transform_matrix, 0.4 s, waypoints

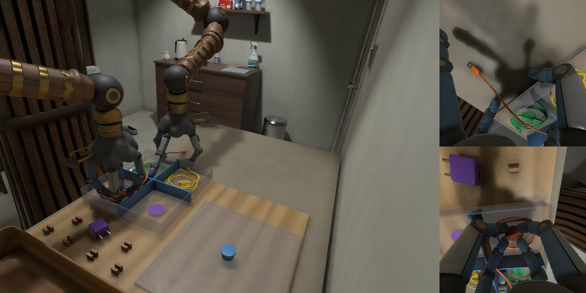R 459 -176 30, 0 1 -100, -66 75 1, 33, tips 0 -26 179, 26 0 179, 0 26 178, -26 0 179. L 485 69 25, 0 -1 -100, 100 3 0, 90, tips 0 55 179, 146 0 157, 0 -55 179, -145 0 159. Base. Camera 950 -591 483, -37 81 -45, 89 44 7
right matrix: -0.753 -0.658 0.001 0.459 -0.658 0.753 0.008 -0.176 -0.007 0.005 -1.000 0.030; gripper: 0.033; thumb: 0.000 -0.026 0.179; index: 0.026 0.000 0.179; middle: 0.000 0.026 0.178; ring: -0.026 0.000 0.179
left matrix: -0.033 0.999 -0.002 0.485 0.999 0.033 -0.005 0.069 -0.005 -0.002 -1.000 0.025; gripper: 0.090; thumb: 0.000 0.055 0.179; index: 0.146 0.000 0.157; middle: 0.000 -0.055 0.179; ring: -0.145 0.000 0.159
base: 0.000 0.000 0.000

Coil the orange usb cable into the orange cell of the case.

right matrix: -0.987 0.159 0.007 0.458 0.159 0.987 0.000 -0.175 -0.007 0.001 -1.000 0.028; gripper: 0.035; thumb: 0.000 -0.027 0.179; index: 0.027 0.001 0.179; middle: 0.000 0.026 0.179; ring: -0.027 0.000 0.179
left matrix: -0.023 1.000 -0.005 0.486 1.000 0.023 -0.002 0.069 -0.002 -0.005 -1.000 0.025; middle: 0.000 -0.055 0.178; ring: -0.148 0.000 0.155
